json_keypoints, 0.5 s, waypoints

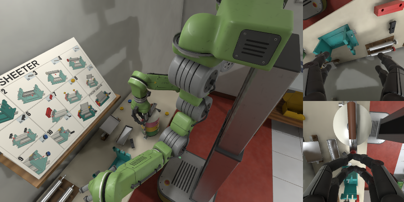R 310 164 1003, 1 1 -100, -100 -8 -2, 0, tips 18 -7 145, 18 5 144, -18 6 147, -18 -6 148. L 280 505 997, 51 -11 -85, 33 94 7, 118, tips 19 67 147, 18 -67 147, -18 -67 147, -18 67 147. Base. Camera -28 598 1679, 38 -60 -70, -86 -52 -2
{"right": {"points": [307.9, 162.4, 1123.1, 319.7, 164.6, 1003.2, 299.8, 162.9, 1002.9], "thumb": [18.5, -6.7, 145.3], "index": [18.4, 4.5, 143.7], "middle": [-18.4, 5.8, 147.3], "ring": [-18.4, -5.8, 147.5]}, "left": {"points": [218.5, 519.1, 1099.7, 302.7, 570.5, 1002.4, 257.1, 440.3, 992.5], "thumb": [18.9, 67.0, 146.6], "index": [18.4, -67.4, 147.1], "middle": [-18.4, -66.8, 146.9], "ring": [-18.4, 67.3, 146.6]}, "base": [0.0, 0.0, 0.000]}

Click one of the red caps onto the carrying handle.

{"right": {"points": [307.9, 158.6, 1100.0, 318.1, 160.1, 980.0, 297.7, 158.4, 980.0], "thumb": [18.5, -1.3, 144.4], "index": [18.4, -1.8, 143.0], "middle": [-18.4, -4.7, 143.0], "ring": [-18.4, 5.7, 143.0]}, "left": {"points": [219.9, 520.1, 1099.2, 303.7, 571.3, 1001.7, 258.2, 441.2, 992.0], "thumb": [18.9, 66.9, 147.1], "index": [18.4, -67.3, 147.2], "middle": [-18.4, -66.5, 146.9], "ring": [-18.4, 66.5, 146.7]}, "base": [-0.1, -0.1, 0.000]}
